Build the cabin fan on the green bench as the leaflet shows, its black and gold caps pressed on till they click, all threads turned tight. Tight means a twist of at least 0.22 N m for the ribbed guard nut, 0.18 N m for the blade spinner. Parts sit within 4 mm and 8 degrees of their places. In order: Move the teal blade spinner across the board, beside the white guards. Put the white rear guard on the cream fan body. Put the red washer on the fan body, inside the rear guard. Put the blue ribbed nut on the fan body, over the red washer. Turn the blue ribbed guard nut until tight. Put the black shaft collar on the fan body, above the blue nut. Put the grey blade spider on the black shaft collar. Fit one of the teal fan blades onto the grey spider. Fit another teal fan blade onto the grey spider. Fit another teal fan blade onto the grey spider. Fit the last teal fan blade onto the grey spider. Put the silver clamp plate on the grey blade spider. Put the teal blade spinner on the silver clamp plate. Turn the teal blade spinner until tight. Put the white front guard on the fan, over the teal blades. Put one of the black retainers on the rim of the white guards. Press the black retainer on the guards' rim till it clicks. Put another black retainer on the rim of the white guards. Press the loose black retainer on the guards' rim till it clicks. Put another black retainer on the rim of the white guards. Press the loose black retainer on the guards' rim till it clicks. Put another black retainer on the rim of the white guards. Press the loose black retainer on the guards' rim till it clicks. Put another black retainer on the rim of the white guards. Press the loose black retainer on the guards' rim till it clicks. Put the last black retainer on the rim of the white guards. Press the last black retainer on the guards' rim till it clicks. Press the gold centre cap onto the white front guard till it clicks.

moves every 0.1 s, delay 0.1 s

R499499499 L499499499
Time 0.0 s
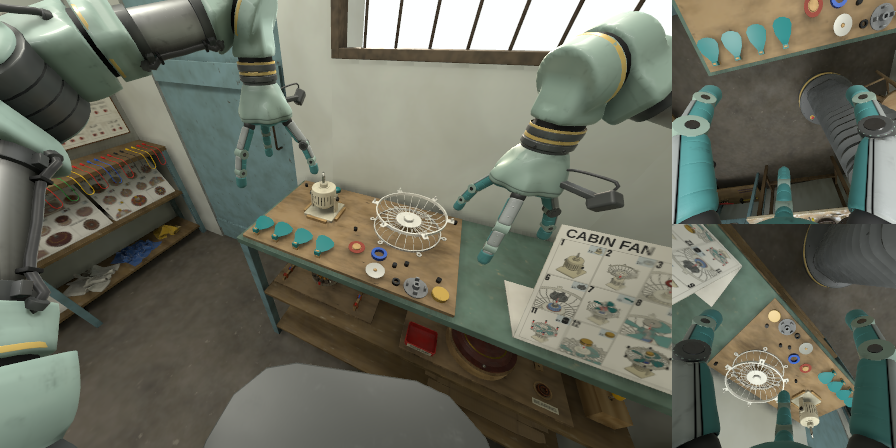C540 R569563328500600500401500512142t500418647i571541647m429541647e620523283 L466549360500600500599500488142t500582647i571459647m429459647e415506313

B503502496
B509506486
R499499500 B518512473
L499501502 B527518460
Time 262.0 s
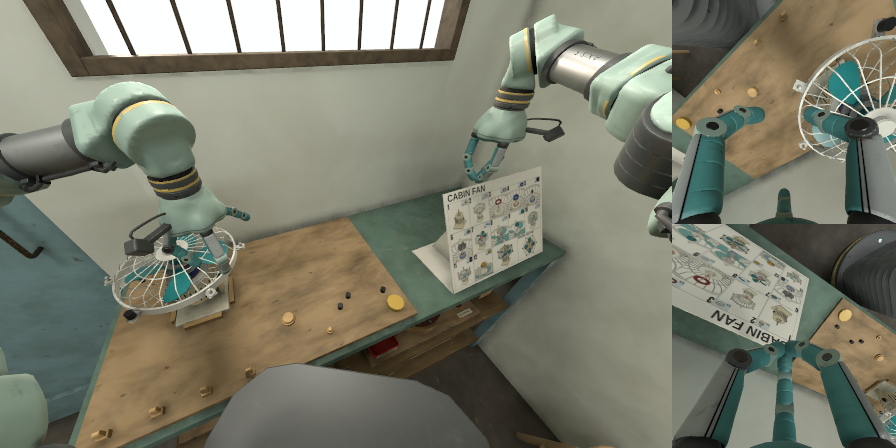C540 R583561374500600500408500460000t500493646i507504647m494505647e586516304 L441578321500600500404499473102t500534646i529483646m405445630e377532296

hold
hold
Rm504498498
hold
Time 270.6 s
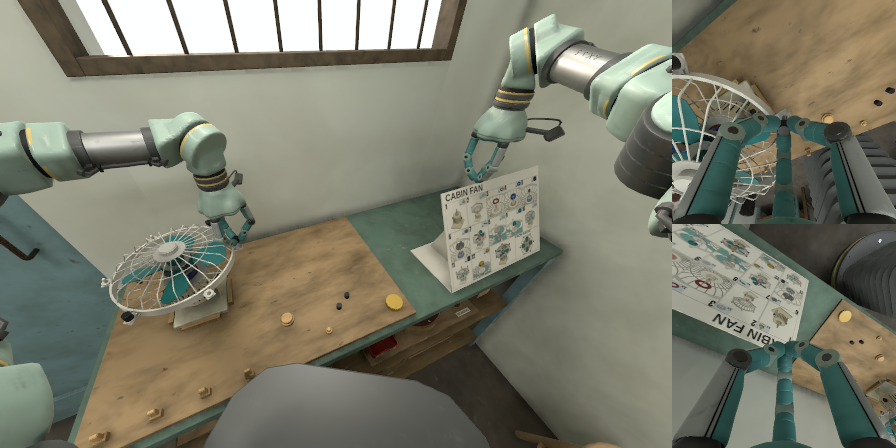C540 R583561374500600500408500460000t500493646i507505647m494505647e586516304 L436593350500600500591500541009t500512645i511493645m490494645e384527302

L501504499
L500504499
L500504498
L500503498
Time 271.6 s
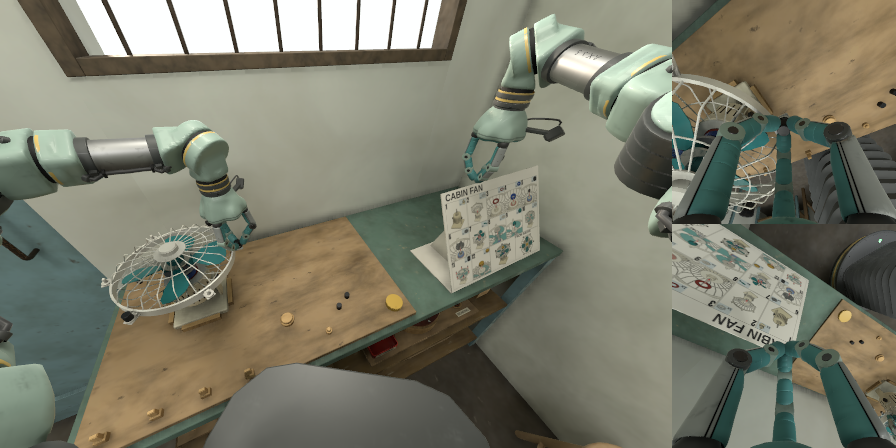C540 R583561374500600500408500460000t500493646i507505647m494505647e586516304 L436596350500600500591500541009t500512645i511493645m490494645e384528302

Lt500499500i499500500m501500500
Lt500502500i501499500m499499500
Lt500503500i502499500m498499500
L500496498t500504499i503498499m497499499
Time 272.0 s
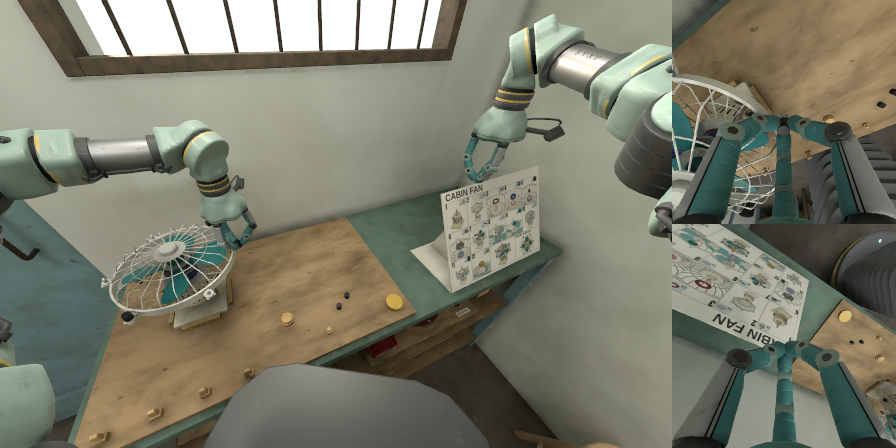C540 R583561374500600500408500460000t500493646i507505647m494505647e586516304 L436596350500600500591500541013t500514646i513492646m488493646e384528302

L500492498t500503500
L500488498i502499500m497498500
Rt500505498 L501485499t500502501i502499501m497498501
L501488499t500503501i502499501
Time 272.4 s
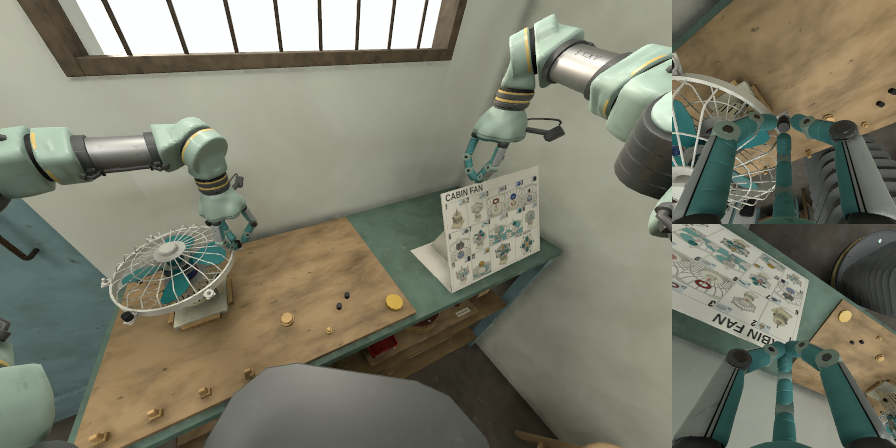C540 R583561374500600500408500460000t500493646i507505647m494505647e586516304 L436593350500600500591500541019t500517646i515491645m485491645e384527302

Li502499501m498499501
Rt500504498
hold
hold
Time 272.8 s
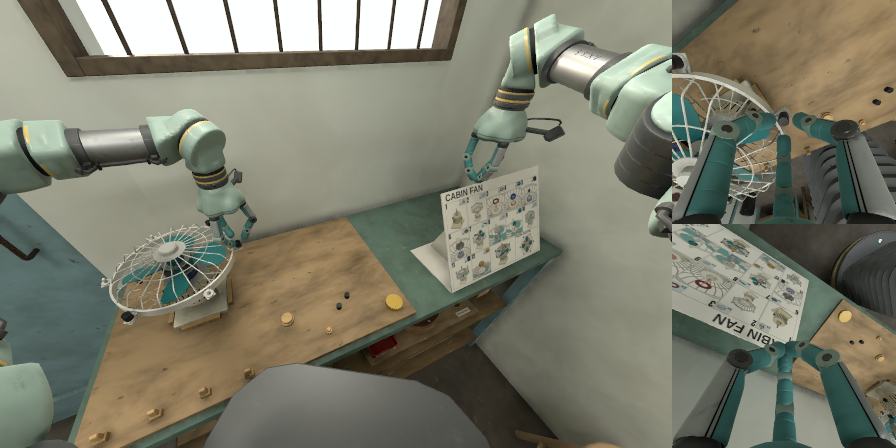C540 R583561374500600500408500460000t500494646i507505647m494505647e586516304 L436591350500600500591500541023t500520646i517490646m483490646e384526302

Lt500495500i497502500m504502500
hold
Li497502500m504502500
Lt500495500i496502500m504502500
Li497502500m504502500
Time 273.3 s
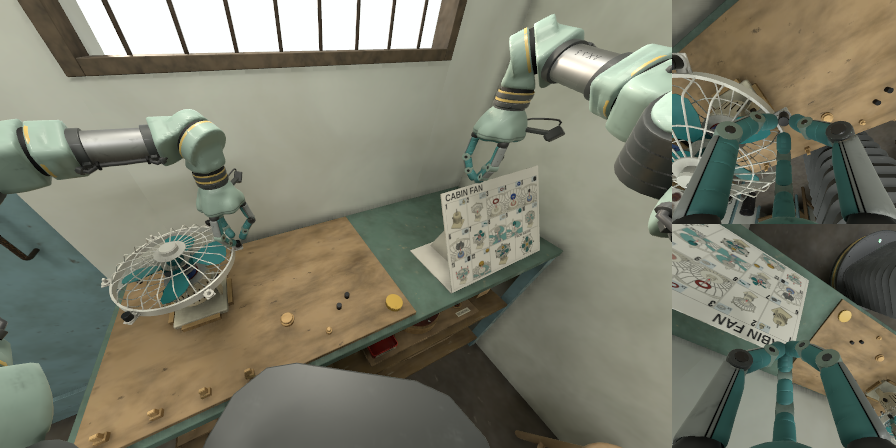C540 R583561374500600500408500460000t500494646i507505647m494505647e586516304 L436591350500600500591500541015t500515646i514492646m487492646e384526302

Lt500495500i496502500m504503500
Lt500495500i496502500m504503500
Lt500495500i496502500m504503500
L500502498t500495500i496503500m504502500
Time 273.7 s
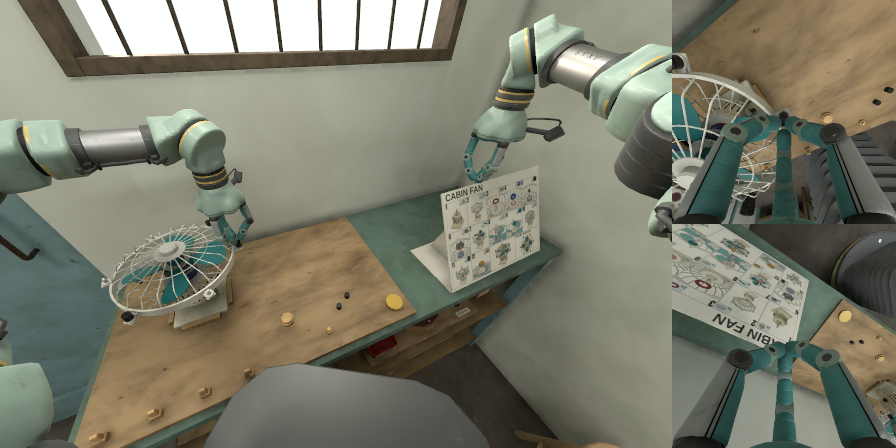C540 R583561374500600500408500460000t500494646i507505647m494505647e586516304 L436591350500600500591500541003t500508647i509494646m492495647e384526302

L500505498t500496500i496503500m505502500
L500509498i496503500m504503500
L501510499t500498499i498501499m503502499
L500510499t500490495i488507493m512508492
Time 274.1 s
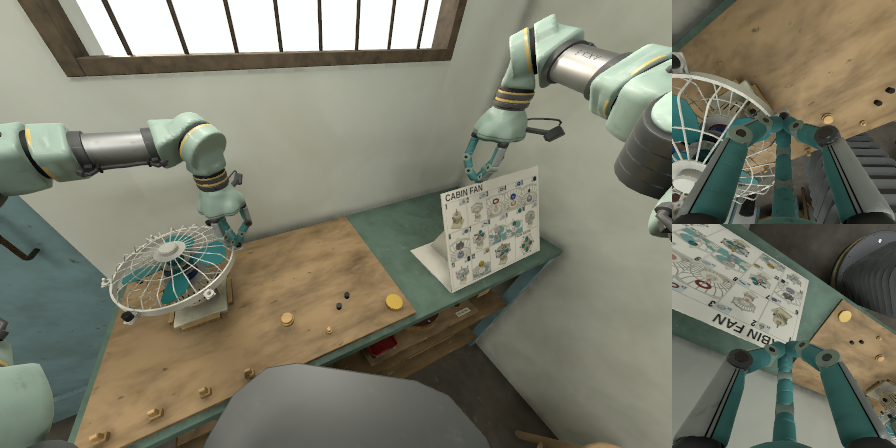C540 R583561374500600500408500460000t500494646i507505647m494505647e586516304 L436592350500600500591500541000t500507647i508495648m493495648e384527302

Lt500482489i479512484m522513483
L500509500t500478485i473516478m527517477
L500508500
L500503499
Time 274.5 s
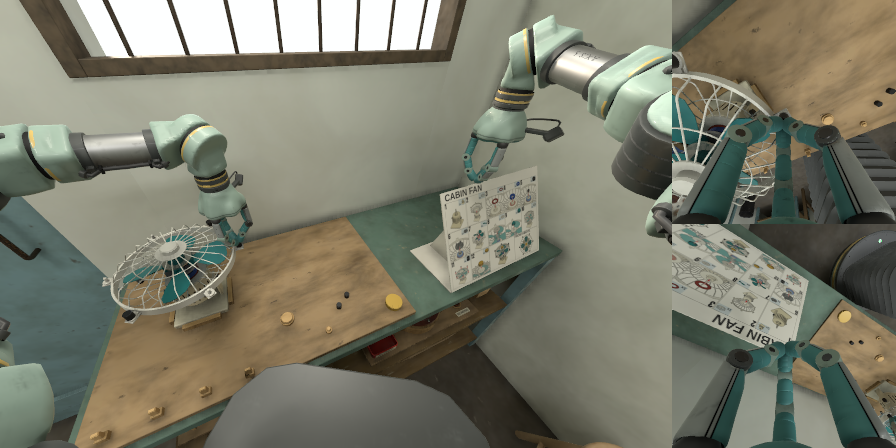C540 R583561375500600500408500460000t500494646i507505647m494505647e586516305 L436593351500600500591500541000t500506647i508495647m494495647e384527303

L499497499
Rm504498497 L500496499
hold
hold
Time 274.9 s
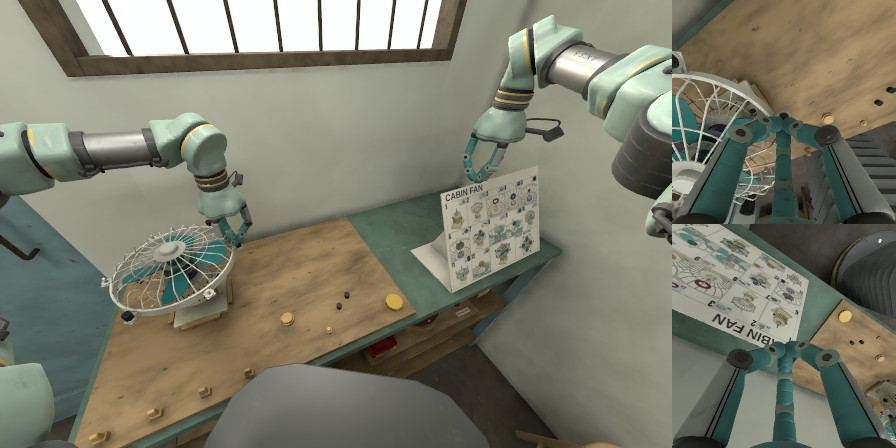C540 R583561374500600500408500460000t500494646i507505647m494505647e586516304 L436593350500600499591501541000t500506647i508495647m494496647e384527302

hold
L496483499501494499500t500482488i477514481m523514481
Rm505498498 L490470500501487499500t500499495i493504492m506505492
Rt500503498 L475460500501477500500t500519500i512493499m486493499e492484485
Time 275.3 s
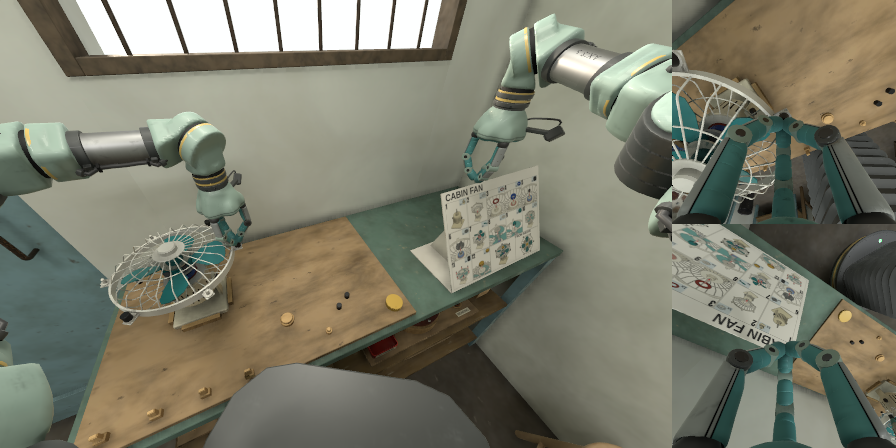C540 R583561374500600500408500460000t500494646i507505647m494505646e586516304 L434590350500600500589500546000t500505645i506496646m494496646e383526300

L461459500501470500500t500525501i521488501m478488500e488485480
L447469499500464500500t500523502
L439476500500460500500
L435483500499457500500
